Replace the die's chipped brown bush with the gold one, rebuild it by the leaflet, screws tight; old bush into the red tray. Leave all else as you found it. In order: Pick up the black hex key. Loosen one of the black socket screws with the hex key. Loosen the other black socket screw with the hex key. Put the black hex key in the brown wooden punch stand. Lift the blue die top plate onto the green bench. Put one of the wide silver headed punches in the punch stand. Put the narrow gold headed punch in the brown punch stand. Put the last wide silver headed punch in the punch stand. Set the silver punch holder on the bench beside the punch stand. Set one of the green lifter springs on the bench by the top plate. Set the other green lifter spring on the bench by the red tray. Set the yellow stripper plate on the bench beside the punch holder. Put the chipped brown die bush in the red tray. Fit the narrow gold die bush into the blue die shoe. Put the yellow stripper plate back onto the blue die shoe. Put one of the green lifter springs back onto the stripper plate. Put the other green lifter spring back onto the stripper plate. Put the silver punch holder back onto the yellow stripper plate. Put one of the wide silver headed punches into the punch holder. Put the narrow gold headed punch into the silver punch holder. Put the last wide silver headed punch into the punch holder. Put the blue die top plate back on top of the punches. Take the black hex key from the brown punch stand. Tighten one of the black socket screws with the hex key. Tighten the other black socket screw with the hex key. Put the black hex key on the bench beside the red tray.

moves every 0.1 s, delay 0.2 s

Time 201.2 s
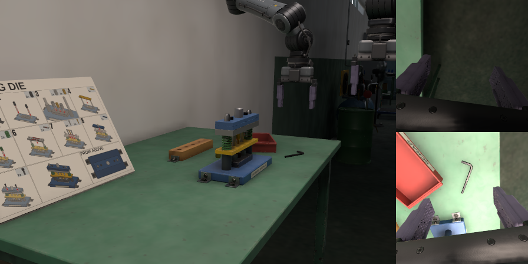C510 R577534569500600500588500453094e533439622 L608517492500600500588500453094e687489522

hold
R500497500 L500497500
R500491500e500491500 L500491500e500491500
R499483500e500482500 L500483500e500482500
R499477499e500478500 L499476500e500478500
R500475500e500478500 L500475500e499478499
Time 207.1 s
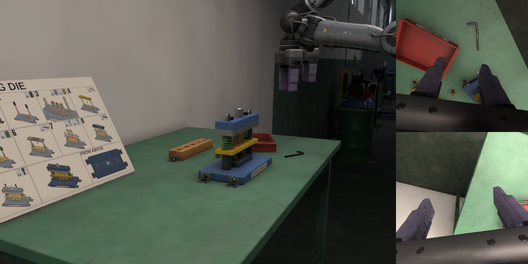C510 R611516655500600500497500400094e639421718 L572522574500600501529501404053e634482517

L512549489500489500500
L508551492500489501500
L506550495500489501500
L504543498500491500500
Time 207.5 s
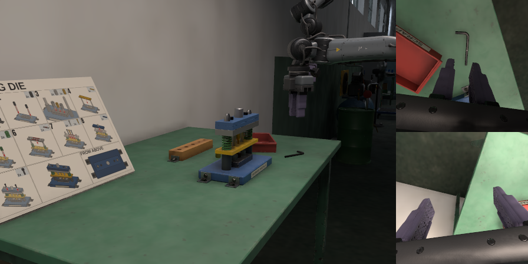C510 R611516655500600500497500400094e639421718 L579544568501600500544500410026e648484518

L502532500500494500500
L499517500
L499505500
hold
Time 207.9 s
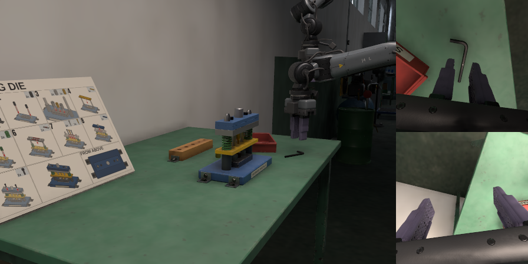C510 R611516655500600500497500400094e639421717 L580561567501600500554500416026e655484528

hold
L497503496
L494509491
L494518492
L497524496
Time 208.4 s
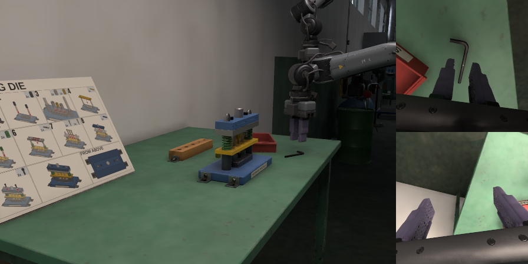C510 R611516655500600500497500400094e639421717 L580562566500600500554500416026e655484529

L499522499
L499516500500499501500e497500500
L499509499
hold
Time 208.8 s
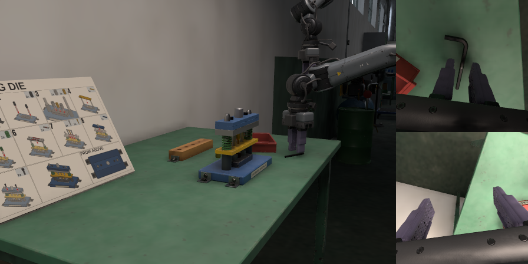C510 R611516655500600500497500400094e639421717 L578571564501600500554500416026e654483533

L500501500
hold
hold
L500500500500500500474
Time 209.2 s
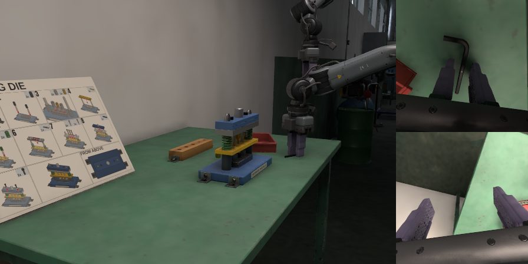C510 R611516655500600500497500400094e639421717 L578573564500600500555500416026e653483532

hold
hold
hold
hold
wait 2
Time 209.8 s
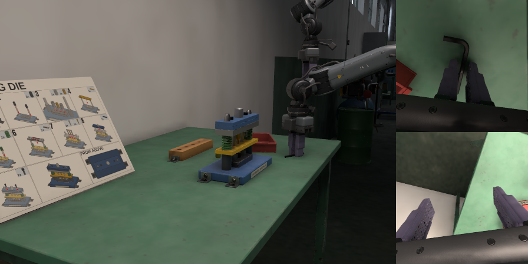C510 R611516655500600500497500400094e639421717 L578573564500600500555500416010e653483533

hold
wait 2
L498488499499507507500
L495476499497514515500
L494469498494520521500
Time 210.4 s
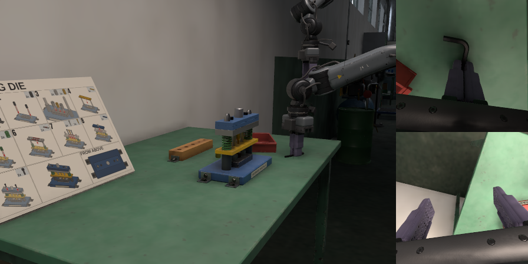C510 R611516655500600500497500400094e639421718 L577573564498600500554501416006e653483533

L490464498492524526500
L488461498489526528500
L487461497486525529500
L485461495483523529500e479495464
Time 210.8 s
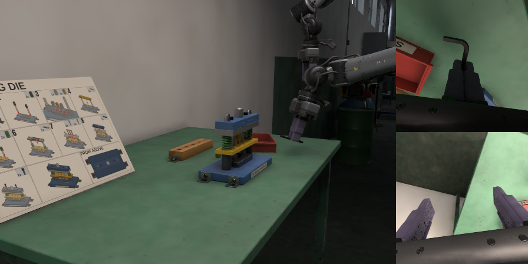C510 R611516655500600500497500400094e639421718 L574558563464593496523505403006e660485516

L483461493480522528500e480495478
L480462492477519528500e481497487
L477463490475517529500e484498493
L475464489473514529500e498500501
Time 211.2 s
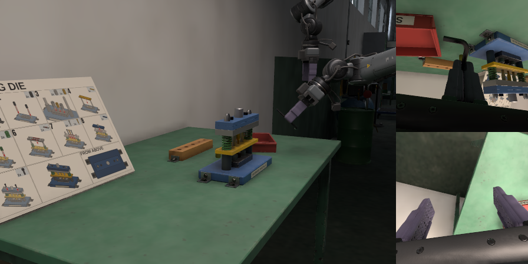C510 R611516655500600500497500400094e639421718 L568541561427568493491480402006e653483499

L473466487472511528500e511502507
L472471486471509528500e513503512
L470474484470506527500e499502510
L468479483469504519500e482499504
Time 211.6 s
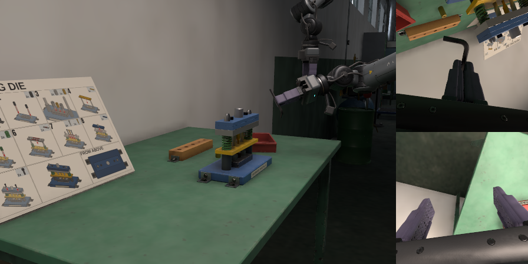C510 R611516655500600500497500400094e639421718 L557526555405529490490439422006e651483499

L463484481468503510500
L458491478465501503500
L457497476464500499500
L467505482470500497500
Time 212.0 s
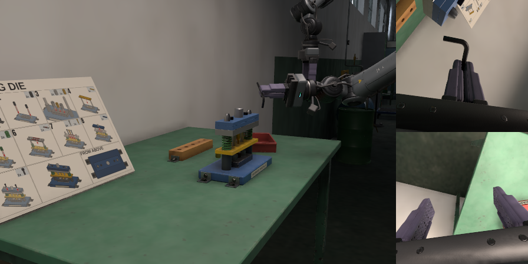C510 R611516655500600500497500400094e639421718 L542518547400501491503409460006e646483500

L480512488479500497500
L492511495489500499500
hold
hold
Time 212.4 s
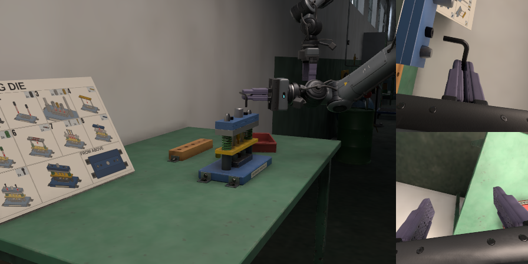C510 R611516655500600500497500400094e639421717 L529521540400500490500400499006e636480499

hold
L501505499
L501509499
L501507500
hold
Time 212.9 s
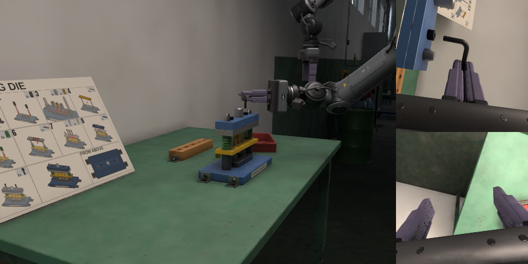C510 R611516655500600500497500400094e639421717 L529522540400500490500400500006e636480500

L500500499
hold
hold
L500501500
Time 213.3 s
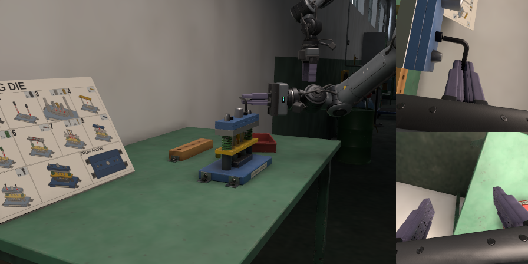C510 R611516655500600500497500400094e639421717 L529524540400500490500400500006e636481501

L500502500
L500502500
L500502500
L500502500
hold
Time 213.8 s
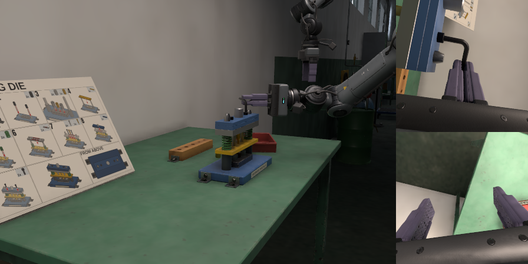C510 R611516655500600500497500400094e639421717 L529525540400499490501400500006e636481501

hold
hold
L500502500
L500503500500500500510
L500502500500500500509
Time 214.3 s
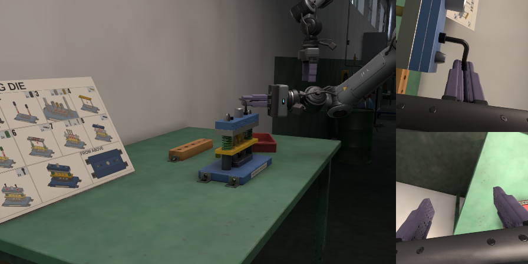C510 R611516655500600500497500400094e639421717 L529525540400500490500400500006e636481502

hold
hold
hold
hold
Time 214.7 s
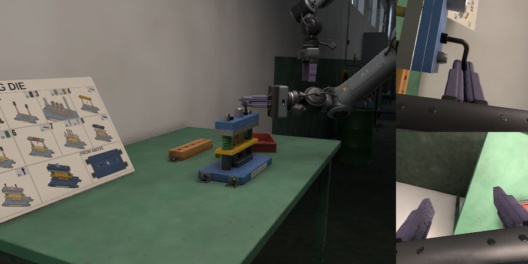C510 R611516655500600500497500400094e639421717 L529526540400499490501400500006e636481502

L500500500
hold
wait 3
L508500501
L514500501500500498485
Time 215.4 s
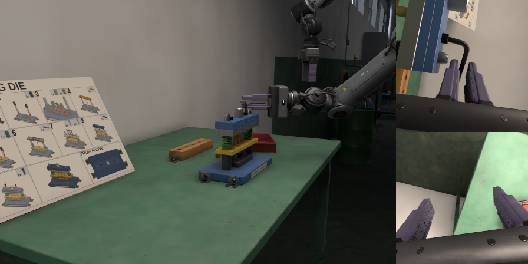C510 R611516655500600500497500400094e639421717 L529526540400500490500400500015e636481502

L511499500501500491500
L503496499502500484500e500493469
L500495497502500475500
L501497496503500468500
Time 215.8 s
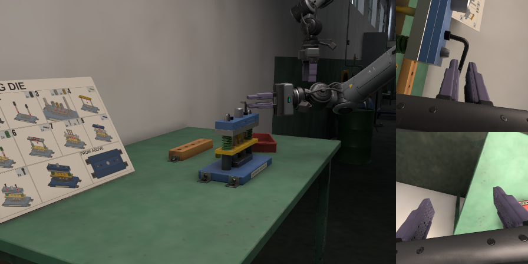C510 R611516655500600500497500400094e639421718 L534526540401509490491400499013e638481498

L503499495503500465500
L504501495503501464500
L504501495503501467500
L504501493503500470500
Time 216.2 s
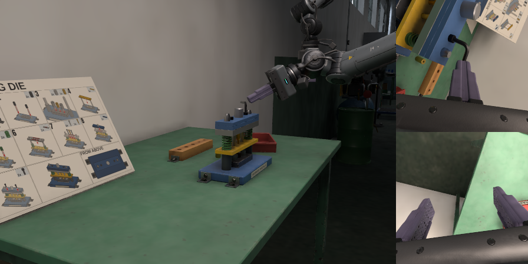C510 R611516655500600500497500400094e639421718 L534525539416554492446416495000e637476483

L505502493503499471500
L506502492503499471500
L507503492503500471500
L508504492503500469500
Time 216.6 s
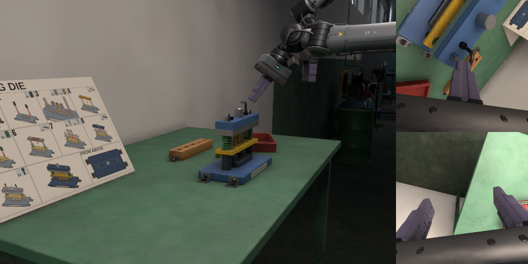C510 R611516655500600500497500400094e639421718 L536525535449586495415448491000e641478487

L508504493503500468500
L505504495502501476500
L502505496501501485500
L498504504500500493500
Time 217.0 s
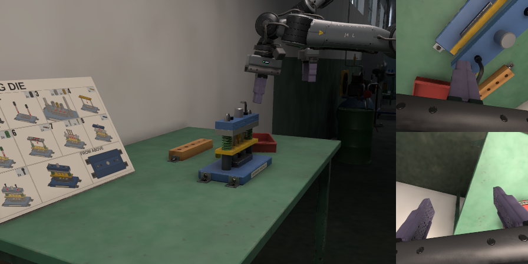C510 R611516655500600500497500400094e639421717 L539526532491600499401491490000e635482517

L492501516
L483500520
L474500515
L469499503
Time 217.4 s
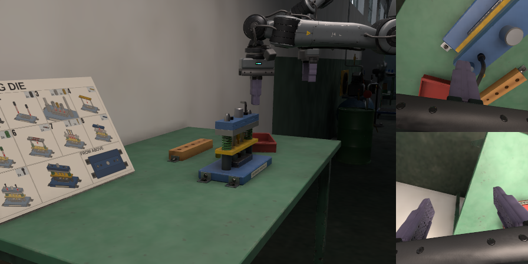C510 R611516655500600500497500400094e639421717 L538527535500600500400500491000e627479521

L469499492
L476499480
L488499470
L503501469
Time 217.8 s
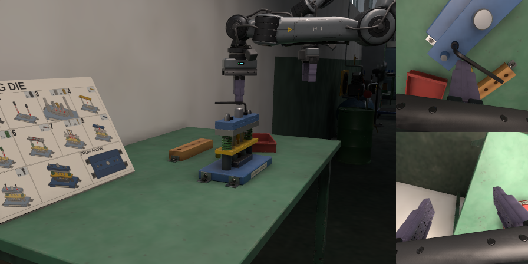C510 R611516655500600500497500400094e639421717 L525527535500600500400500491000e615473521

L515500473
L525501482
L531501493
L530501508
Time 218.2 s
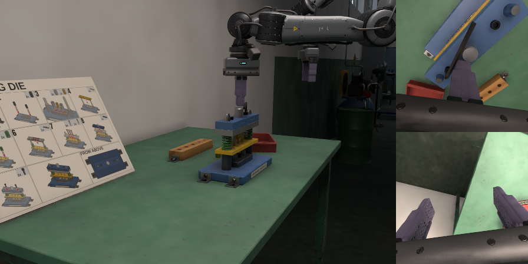C510 R611516655500600500497500400094e639421717 L527527522499600500400499491000e616474517

L525501520500500499500
L512500528
L500500531
L486500528
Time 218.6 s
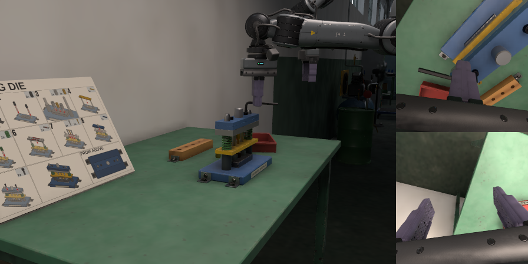C510 R611516655500600500497500400094e639421717 L539527527500600500400500491000e628479520

L476499521
L470499508
L469499494
L475499481
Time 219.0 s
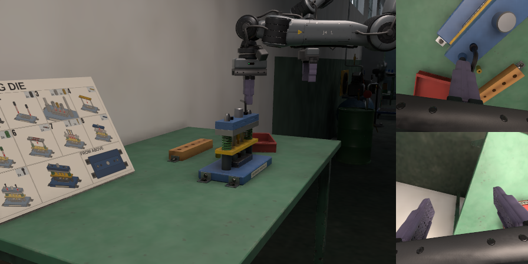C510 R611516655500600500497500400094e639421717 L532527538500600500400500491000e622477522

L484499473
L499501469
L512500470
L524501479
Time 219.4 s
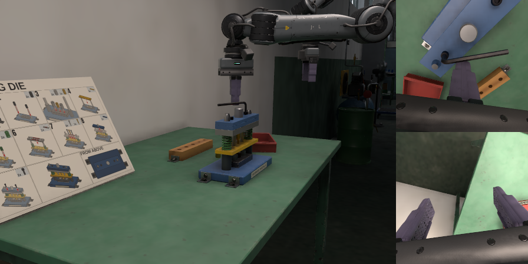C510 R611516655500600500497500400094e639421717 L523527529500600500400500491000e612471519

L530501490
L530501505
L527500516
L516500526
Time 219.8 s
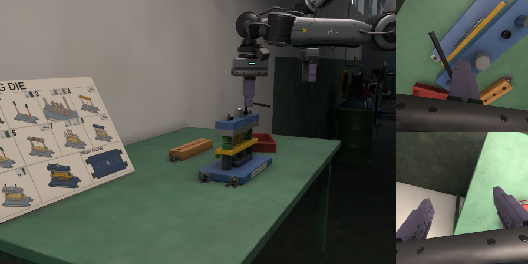C510 R611516655500600500497500400094e639421717 L533527522500600500400500491000e621477518

L504501531
L489500529
L480499524
L484499514
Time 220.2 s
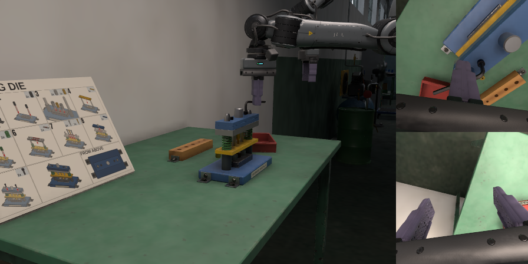C510 R611516655500600500497500400094e639421717 L539528533500600500400500491000e628479521

hold
hold
hold
L497500500
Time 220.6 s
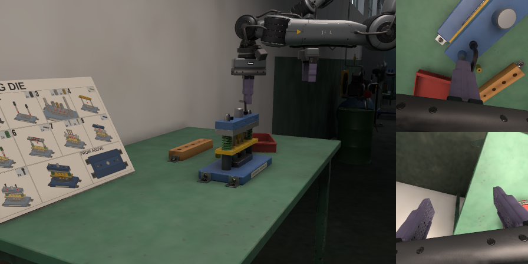C510 R611516655500600500497500400094e639421717 L533527538500600500400500491000e621476522

L485500497
L474500493
L473499483
L482499474
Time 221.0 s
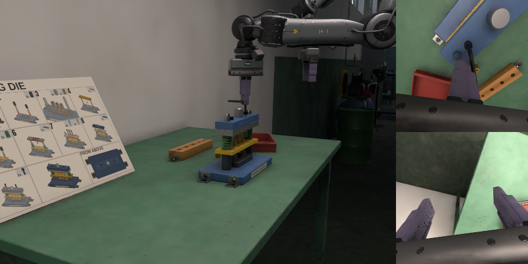C510 R611516655500600500497500400094e639421717 L529528537500600500400500491000e619475522

L497500469
L509500470
L521501478
L528500488
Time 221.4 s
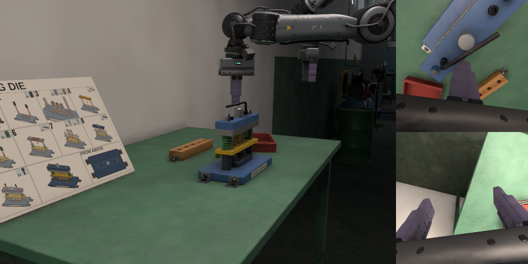C510 R611516655500600500497500400094e639421718 L524527526500600500400500491000e612472518

L531500502
L529501514
L518501525
L506500531
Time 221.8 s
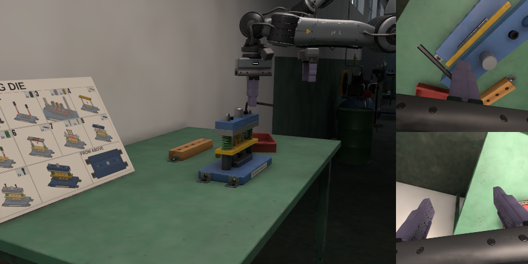C510 R611516655500600500497500400094e639421717 L536527523500600500400500491000e623478519

L492499530
L481500525
L472500513
L468499501
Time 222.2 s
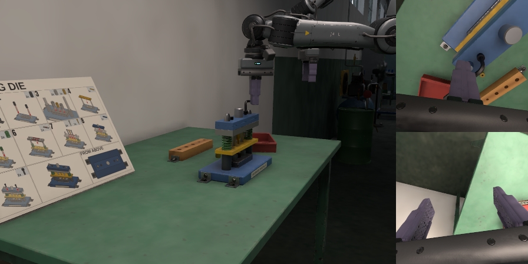C510 R611516655500600500497500400094e639421717 L537527535500600500400500491000e626478522

L472499487
L480499476
L493500470
L505500469
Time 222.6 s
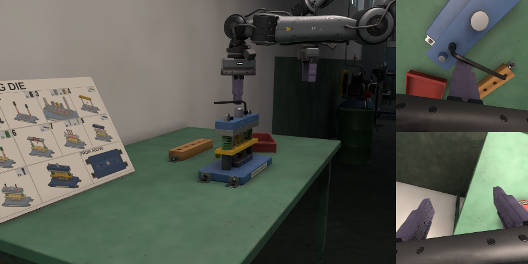C510 R611516655500600500497500400094e639421717 L524527534500600500400500491000e614472521

L518501475
L527501484500501500500
L531501498
L530501511
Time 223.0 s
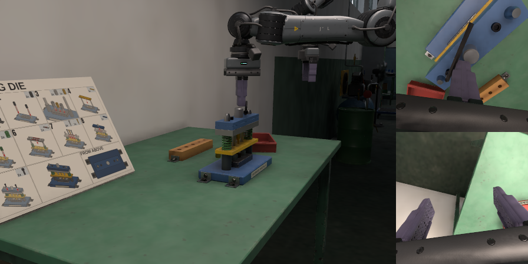C510 R611516655500600500497500400094e639421718 L528527522500600500400500491000e616474517

L521500523
L510500529
L496500530
L484500527
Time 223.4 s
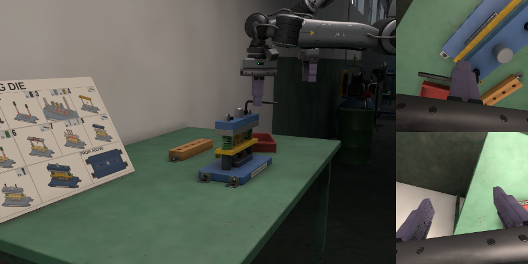C510 R611516655500600500497500400094e639421718 L539527528500600500400500492000e627479520

L474499517
L469499505
L471499490
L476499480
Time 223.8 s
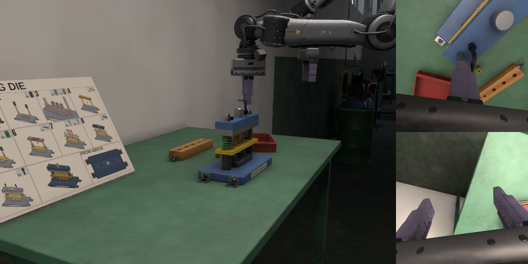C510 R611516655500600500497500400094e639421717 L531527537500600500400500491000e621476522

L489500471
L501500468
L515501473
L525501481
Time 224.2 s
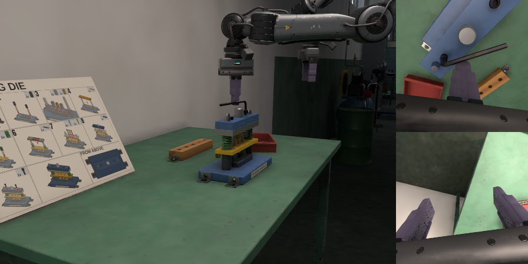C510 R611516655500600500497500400094e639421718 L523527528500600500400500492000e612471519

L531501494
L531500507e533515506
L523500517
L515501521
